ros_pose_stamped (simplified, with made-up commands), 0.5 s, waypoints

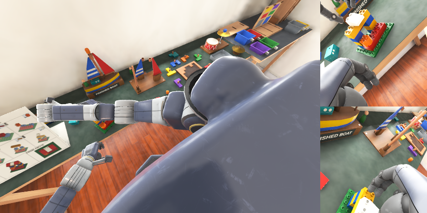R 561 -21 124, 1 -3 -100, 14 -99 3, 39, tips 15 19 124, 24 74 125, 6 74 125, -10 40 65, -21 39 58. L 379 99 45, 0 0 -100, -91 42 0, 42, tips 15 -18 124, 24 -75 125, 6 -76 125, -10 -41 66, -21 -39 60. Base. Camera 79 -48 724, 34 -37 -87, -73 -68 0
right_pose: {position: {x: 0.5614, y: -0.0213, z: 0.1237}, orientation: {x: 0.998, y: 0.069, z: 0.004, w: 0.014}}
right_gripper: {position: 0.0395}
right_thumb: {thumb_x: 0.0147, thumb_y: 0.0194, thumb_z: 0.1241}
right_index: {index_x: 0.0238, index_y: 0.0737, index_z: 0.1251}
right_middle: {middle_x: 0.0061, middle_y: 0.0739, middle_z: 0.1253}
right_ring: {ring_x: -0.0099, ring_y: 0.0403, ring_z: 0.0648}
right_little: {little_x: -0.0215, little_y: 0.0390, little_z: 0.0581}
left_pose: {position: {x: 0.3791, y: 0.0989, z: 0.0445}, orientation: {x: -0.538, y: 0.843, z: 0.000, w: 0.001}}
left_gripper: {position: 0.0421}
left_thumb: {thumb_x: 0.0152, thumb_y: -0.0182, thumb_z: 0.1240}
left_index: {index_x: 0.0235, index_y: -0.0749, index_z: 0.1253}
left_middle: {middle_x: 0.0064, middle_y: -0.0756, middle_z: 0.1247}
left_ring: {ring_x: -0.0097, ring_y: -0.0406, ring_z: 0.0658}
left_little: {little_x: -0.0210, little_y: -0.0394, little_z: 0.0598}
base: {forward: 0.0000, left: 0.0000, turn_left: 0.000}

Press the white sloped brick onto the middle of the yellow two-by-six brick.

right_pose: {position: {x: 0.5648, y: -0.0178, z: 0.1206}, orientation: {x: 0.997, y: 0.070, z: 0.003, w: 0.015}}
right_gripper: {position: 0.0251}
right_thumb: {thumb_x: 0.0148, thumb_y: 0.0261, thumb_z: 0.1241}
right_index: {index_x: 0.0238, index_y: 0.0659, index_z: 0.1251}
right_middle: {middle_x: 0.0060, middle_y: 0.0642, middle_z: 0.1253}
right_ring: {ring_x: -0.0099, ring_y: 0.0399, ring_z: 0.0656}
right_little: {little_x: -0.0209, little_y: 0.0386, little_z: 0.0597}
left_pose: {position: {x: 0.3790, y: 0.0986, z: 0.0438}, orientation: {x: -0.539, y: 0.842, z: -0.001, w: 0.001}}
left_gripper: {position: 0.0424}
left_thumb: {thumb_x: 0.0153, thumb_y: -0.0182, thumb_z: 0.1240}
left_index: {index_x: 0.0234, index_y: -0.0752, index_z: 0.1253}
left_middle: {middle_x: 0.0065, middle_y: -0.0761, middle_z: 0.1247}
left_ring: {ring_x: -0.0097, ring_y: -0.0406, ring_z: 0.0656}
left_little: {little_x: -0.0217, little_y: -0.0395, little_z: 0.0594}
base: {forward: 0.0001, left: 0.0002, turn_left: 0.000}
